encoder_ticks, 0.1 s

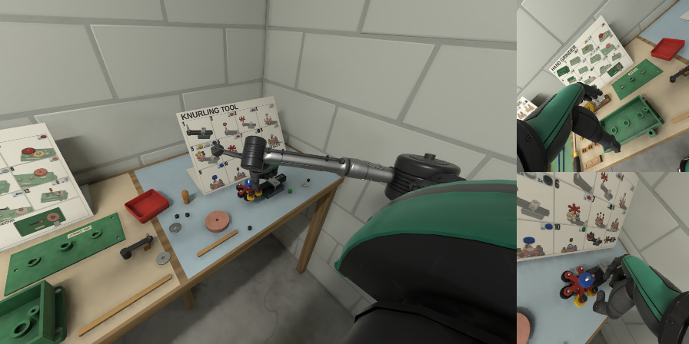R joints 48 68 -53 117 32 -96 95, 474 -367 951, 5 -6 -100, 58 -81 8, 14, tips 17 27 106, 17 68 108, 6 43 74, -10 40 66, -22 39 59. L joints 39 61 -14 130 58 -98 41, 439 264 1102, 0 0 -100, -100 0 0, 96, tips 15 12 123, 21 -106 124, 4 -106 125, -13 -107 122, -28 -104 102. Torso joints 299. Base. Head -38 34. Camera 101 -54 1368, 61 -50 -61, -61 -79 4
2592,2820,1450,3378,2408,953,3130,14,17,27,106,17,68,108,6,43,74,-10,40,66,-22,39,59,2496,2741,1893,3523,2710,939,2511,96,15,12,123,21,-106,124,4,-106,125,-13,-107,122,-28,-104,102,299,0,0,2048,1620,2438

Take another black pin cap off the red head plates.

2587,2817,1445,3372,2400,953,3134,14,17,27,106,17,68,108,6,44,74,-10,40,66,-21,39,59,2496,2741,1894,3523,2710,939,2511,96,15,12,123,21,-106,124,4,-106,125,-13,-107,122,-28,-104,102,299,0,0,2048,1621,2437
